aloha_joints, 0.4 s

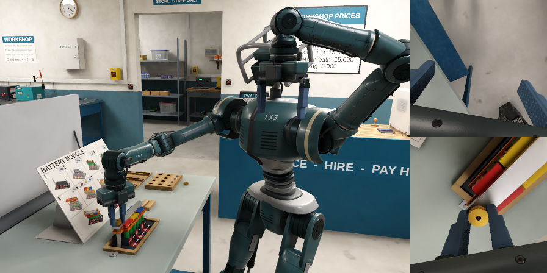R joints 70 18 -62 57 -118 96 118, 597 -165 102, 1 -1 -100, -100 -8 -1, 24. L joints -8 138 44 99 -36 104 -141, 330 255 494, 0 0 -100, 0 100 0, 110. Torso joints 456. Base. Camera 953 729 610, -61 -76 -23, -78 63 1
[-0.142, 2.408, 0.759, 1.729, -0.636, 1.807, -2.462, 1.00, 1.215, 0.320, -1.079, 1.001, -2.067, 1.682, 2.057, 0.22, 0.456, 0.000, 0.000, 0.000]

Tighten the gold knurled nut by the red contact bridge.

[-0.141, 2.408, 0.760, 1.729, -0.636, 1.807, -2.462, 1.00, 1.168, 0.294, -0.969, 1.005, -2.171, 1.727, 2.894, 0.00, 0.456, 0.000, 0.000, 0.000]
